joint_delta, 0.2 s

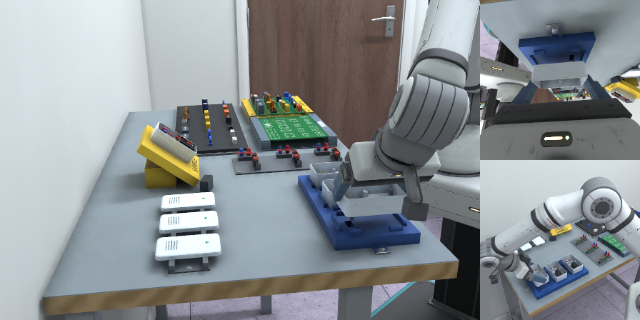R joints -20 38 86 -22 93 -27, 537 81 897, -41 -55 -73, 80 -59 0, 94. Torso joints 377. Camera 1133 454 1200, -62 -70 -34, -74 67 -3

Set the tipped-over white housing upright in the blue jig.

R501507511498487507496
